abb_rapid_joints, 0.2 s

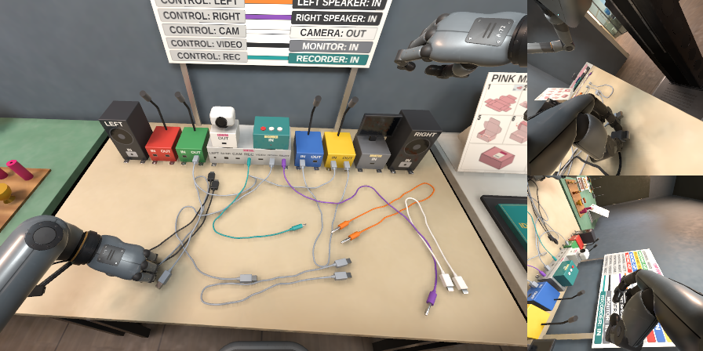R joints 18 60 20 110 -93 68 119, 552 -279 394, 73 -4 -68, 30 92 26, 8, tips 17 29 107, 25 64 108, 6 44 75, -13 41 66. L joints -29 47 9 132 89 -83 -90, 315 276 17, 19 -13 -97, 23 97 -8, 0, tips 13 -35 123, 25 -58 124, 6 -44 69, -13 -40 61. Torso joints 629. Base. Head 0 50. Camera 127 0 599, 64 0 -77, 0 -100 0
T_ROB_R: MoveAbsJ [17.5,59.9,19.7,110.1,-92.6,67.7,118.6], vmax, fine, tool0;
T_ROB_R: g_MoveTo 8.0;
T_ROB_R: Set_thumb [17.0,29.3,107.5];
T_ROB_R: Set_index [25.5,63.7,108.4];
T_ROB_R: Set_middle [5.6,43.9,74.9];
T_ROB_R: Set_ring [-13.1,40.7,66.5];
T_ROB_L: MoveAbsJ [-28.5,47.1,8.9,132.0,89.2,-83.4,-90.1], vmax, fine, tool0;
T_ROB_L: g_MoveTo 0.0;
T_ROB_L: Set_thumb [13.0,-35.0,122.7];
T_ROB_L: Set_index [24.5,-58.5,124.1];
T_ROB_L: Set_middle [5.6,-43.6,69.0];
T_ROB_L: Set_ring [-13.2,-40.3,61.1];
Set_torso [628.8];
Set_base [0.0,0.0,0.0];
Set_head [0.0,50.1];

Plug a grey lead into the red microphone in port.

T_ROB_R: MoveAbsJ [17.6,59.9,19.6,110.1,-92.7,67.7,118.7], vmax, fine, tool0;
T_ROB_R: g_MoveTo 8.5;
T_ROB_R: Set_thumb [17.1,29.3,107.5];
T_ROB_R: Set_index [25.4,64.1,108.9];
T_ROB_R: Set_middle [5.6,44.0,74.4];
T_ROB_R: Set_ring [-13.3,40.7,65.8];
T_ROB_L: MoveAbsJ [-28.5,47.1,8.7,131.8,89.1,-83.3,-90.2], vmax, fine, tool0;
T_ROB_L: Set_thumb [20.6,-59.9,112.7];
T_ROB_L: Set_index [22.6,-35.2,112.5];
T_ROB_L: Set_middle [5.6,-43.6,65.6];
T_ROB_L: Set_ring [-13.2,-41.3,57.7];
Set_base [-0.1,0.0,0.0];
